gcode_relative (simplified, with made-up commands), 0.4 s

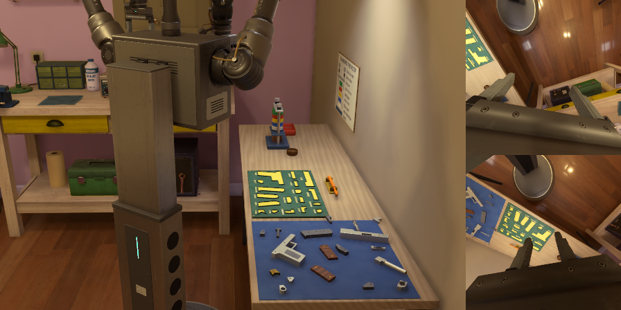R 330 -8 504, 0 0 -100, 20 98 0, 45. L 366 429 578, 0 0 -100, 0 100 0, 110. Base. Camera -1204 -1049 863, 78 51 -36, 54 -84 0

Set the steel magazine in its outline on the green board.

T1 G91 G1 X12.9 Y-30.4 Z-92.4 A-0.1 B0.1 C-12.1 S44.7
